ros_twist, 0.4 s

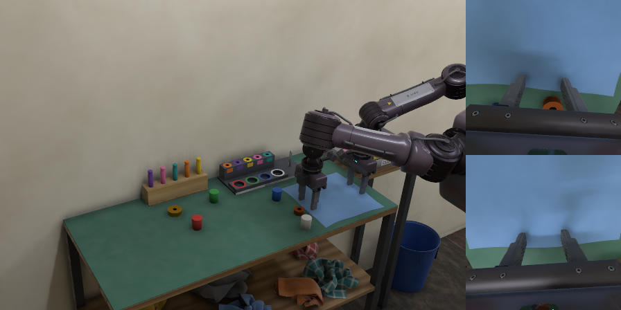R 470 99 17, 0 0 -100, 100 4 0, 54. L 460 311 19, 0 0 -100, -100 -4 0, 55. Base. Camera -758 1285 1038, 76 -43 -49, -47 -88 4

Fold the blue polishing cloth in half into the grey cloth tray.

right_twist: {linear: {x: 0.001, y: -0.004, z: -0.001}, angular: {x: 0.00, y: 0.00, z: 0.00}}
right_gripper: {position: 0.054}
left_twist: {linear: {x: 0.002, y: -0.004, z: 0.000}, angular: {x: 0.00, y: 0.00, z: 0.00}}
left_gripper: {position: 0.055}
cmd_vel: {linear: {x: 0.000, y: 0.000}, angular: {z: 0.000}}
